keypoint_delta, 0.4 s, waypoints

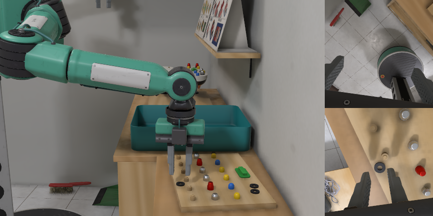R 41 377 895, 0 100 0, 99 0 -12, 28. L -298 -7 2096, 0 100 0, 55 0 -84, 110. Base. Camera 431, 0 24 97, 100 0 0

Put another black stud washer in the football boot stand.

R502529501 L500500500500500500500500500 B500500500
